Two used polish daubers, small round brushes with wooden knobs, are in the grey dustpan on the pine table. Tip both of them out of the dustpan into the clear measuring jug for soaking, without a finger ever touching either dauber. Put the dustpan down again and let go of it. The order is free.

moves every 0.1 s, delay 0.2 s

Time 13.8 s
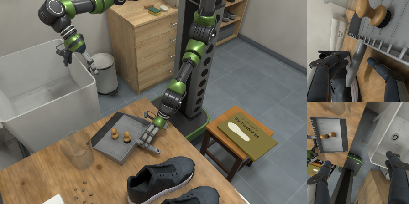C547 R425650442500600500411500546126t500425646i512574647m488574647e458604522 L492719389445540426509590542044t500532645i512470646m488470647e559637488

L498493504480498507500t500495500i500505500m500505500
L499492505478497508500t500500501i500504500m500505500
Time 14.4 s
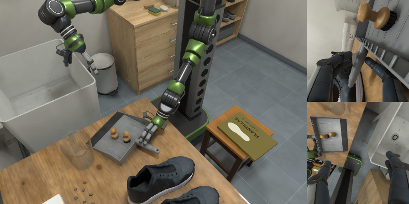C547 R426650442500600500411500546126t500425646i512574647m488574647e458604522 L491716390445517418500598520029t500524646i512479646m488478647e560637489

Lt500487495i500507498m500512496
Lt500487496i500507498m500513496
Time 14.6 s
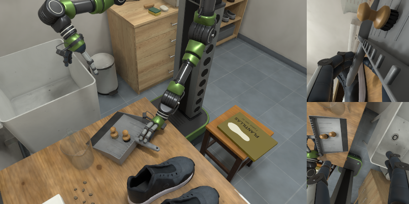C547 R426650442500600500411500546126t500425646i512574647m488574647e458604522 L490715390445505416495599510019t500518644i512484645m488480646e559637489

L500498501t500479491i500514495m500520493
L500498501t500477490i500515494m500521492
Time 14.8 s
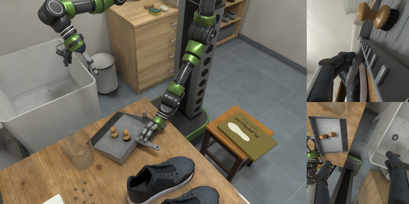C547 R425650442500600500411500546126t500425646i512574647m488574647e458604522 L491714390446502416494600506018t500517643i512485644m488479646e559637488

Lt500477489i500516493m500522491
hold
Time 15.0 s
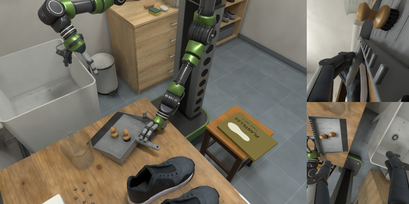C547 R425650442500600500411500546126t500425646i512574647m488574647e458604522 L491714390445501416494600506017t500517643i512485645m488480646e559637488

hold
L501494502501500502500
L502490503502500503500
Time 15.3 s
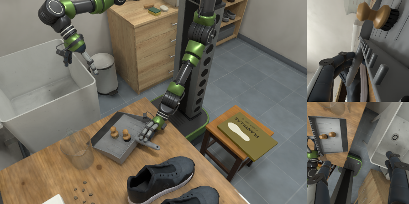C547 R425650442500600500411500546126t500425646i512574647m488574647e458604522 L491714390445501416494600506017t500517643i512485644m488480646e559637488

L504487507503500505500
L506484511504500507500
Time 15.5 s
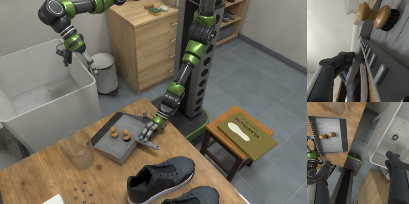C547 R425650442500600500411500546126t500425646i512574647m488574647e458604522 L491714390445501416493600506017t500517643i512486644m488480646e559637489

L507485515504500507500
L509487518504500507500
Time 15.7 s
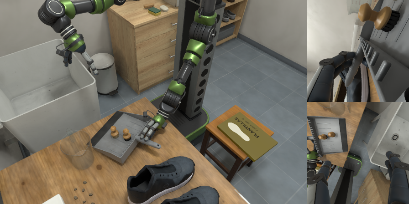C547 R425650442500600500411500546126t500425646i512574647m488574647e458604522 L492712391446502416491599508017t500517643i512486644m488480646e560637490

L508489518503500506500
L508492516503500505500
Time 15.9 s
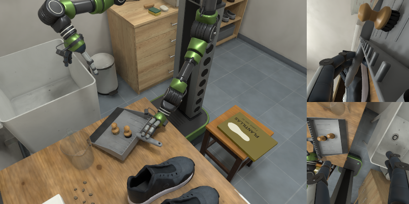C547 R426650442500600500411500546126t500425646i512574647m488574647e458604522 L493710393445502416488599510017t500517643i512486644m488480646e563637494

hold
L503496506
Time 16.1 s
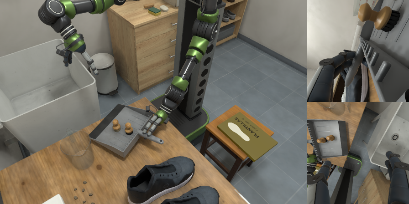C547 R426650442500600500411500546126t500425646i512574647m488574647e458604522 L494709396445502416485598512017t500517643i512486644m488480646e565637497

L501498504500500502500
L500498502
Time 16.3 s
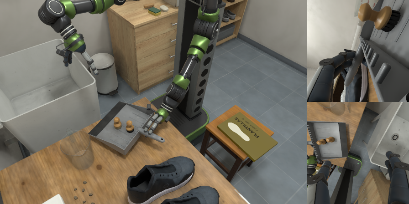C547 R426650442500600500411500546126t500425646i512574647m488574647e458604522 L495708397445502416484598513017t500517643i512486644m488480646e566637499

L500498502500500502500
hold
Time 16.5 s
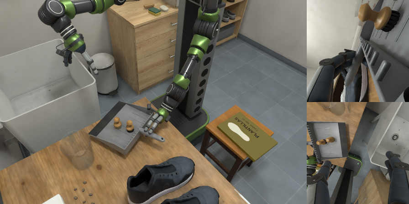C547 R425650442500600500411500546126t500425646i512574647m488574647e458604522 L496708398445502416484598513017t500517643i512486644m488480646e566637499

L500498501501500502500
hold
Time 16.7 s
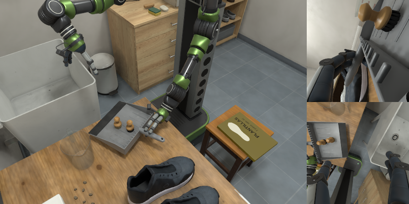C547 R425650442500600500411500546126t500425646i512574647m488574647e458604522 L495708398445501416483598513017t500517643i512486644m488480646e566637499

hold
hold
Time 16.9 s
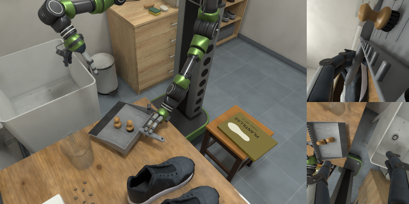C547 R425650442500600500411500546126t500425646i512574647m488574647e458604522 L496708398445501416483598513017t500517643i512486644m488480646e566637499

L499493502
L499486502
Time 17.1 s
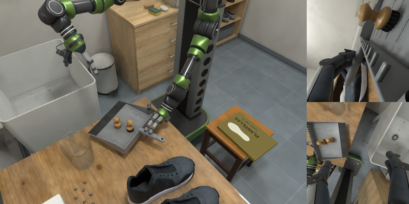C547 R425650442500600500411500546126t500425646i512574647m488574647e458604522 L495708398445501416483598513017t500517643i512486644m488480646e566637499

L500473501
L500460499
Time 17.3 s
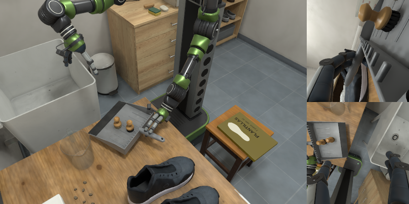C547 R425650442500600500411500546126t500425646i512574647m488574647e458604522 L495708398445501416482598513017t500517643i512486644m488480646e566637500

L500446495500499501500
L499436489500498501500
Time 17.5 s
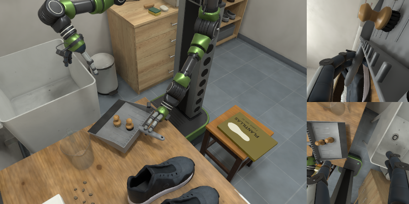C547 R425650442500600500411500546126t500425646i512574647m488574647e458604522 L495704398445502416482598513017t500517643i512486644m488480646e568637501

L498434478499496502500t500478490m500523490
L496438465499494502500
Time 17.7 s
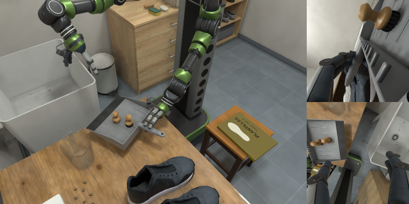C547 R426650442500600500411500546126t500425646i512574647m488574647e458604522 L495696397445502416483598513017t500517643i512486644m488480646e570636504

L495448452498492500500
L493458441498491497500
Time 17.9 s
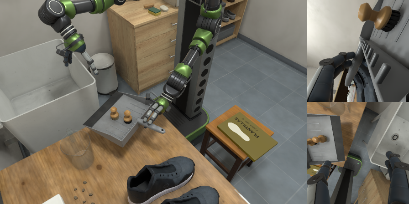C547 R426650442500600500411500546126t500425646i512574647m488574647e458604522 L495685393447501415482598513017t500517643i512486644m488480646e571636507

L493468434497490495500
L493476432497490493500
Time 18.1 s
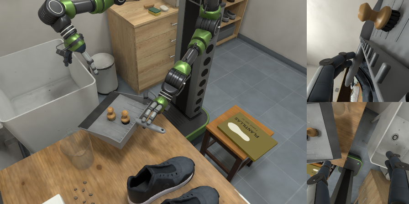C547 R425650442500600500411500546126t500425646i512574647m488574647e458604522 L494677385451501413482598511017t500517643i512486644m488480646e569636504

L493484437496490492500
L494490445497491492500
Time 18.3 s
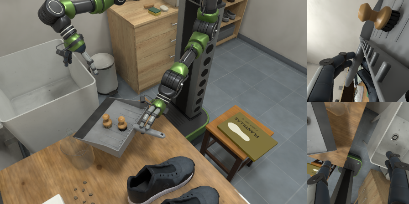C547 R425650442500600500411500546126t500425646i512574647m488574647e458604522 L492673374455501411485599508017t500517643i512486644m488480646e565637498

L495495459498493494500
L497497472499495496500
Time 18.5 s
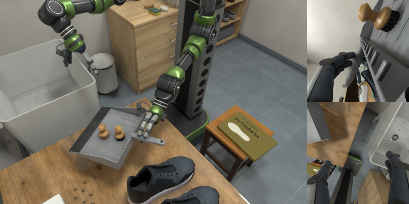C547 R425650442500600500411500546126t500425646i512574647m488574647e458604522 L491671364460501408490599505017t500517643i512486644m488480646e560637490

L498499485
hold
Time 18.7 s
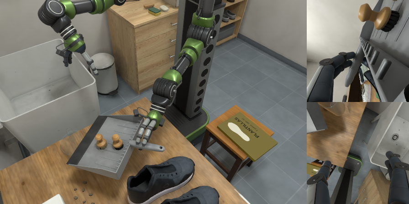C547 R425650442500600500411500546126t500425646i512574647m488574647e458604522 L490670357463501407493600503017t500517643i512486644m488480646e556637483

hold
hold
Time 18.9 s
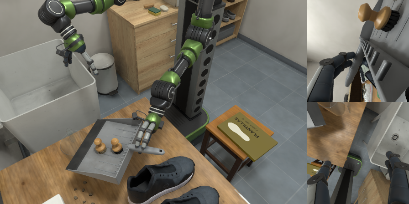C547 R425650442500600500411500546126t500425646i512574647m488574647e458604522 L490670354465501406495600503017t500517643i512486644m488480646e555636480

L500498501
hold
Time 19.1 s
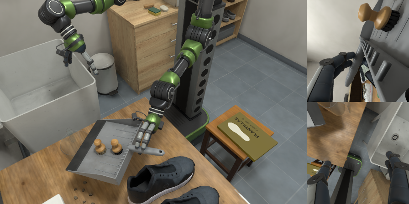C547 R426650442500600500411500546126t500425646i512574647m488574647e458604522 L490670354465501406495600503017t500517643i512486644m488480646e554636479

L500497502
L499494503499500499500
L497489506498501496500
L494482510496501491500
